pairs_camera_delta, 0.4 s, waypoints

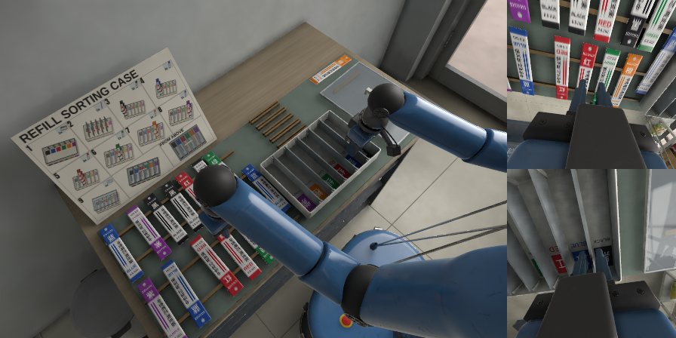R 286 -59 909, -2 41 91, 76 -59 28, 18. L -57 137 753, 5 48 87, 74 -60 29, 22. Base. Camera 830, -5 -48 -87

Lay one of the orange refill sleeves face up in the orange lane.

R: position x=-6 y=-31 z=-13 rotation rx=-0.7 ry=-3.0 rz=-5.5 grip=+26 | L: position x=+0 y=+0 z=+0 | base forward=+0 left=+0 turn_left=+0.0
